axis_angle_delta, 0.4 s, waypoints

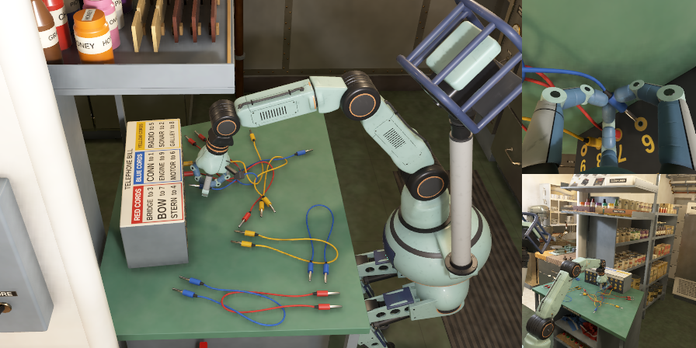R 619 61 17, 23 -3 -97, 90 38 20, 9, tips 0 -10 130, 16 7 131, -9 5 130. Base. Camera 521 1277 1112, -4 -76 -65, -100 3 2

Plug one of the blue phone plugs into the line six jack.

position: 0.6 0.0 0.2; rotation: 0.00 -0.01 -1.00 0.9; gripper: 0.0; thumb: 0.1 0.8 -0.6; index: -1.4 -1.2 -1.2; middle: 0.6 0.3 -0.3
base: 0.0 0.0 0.0
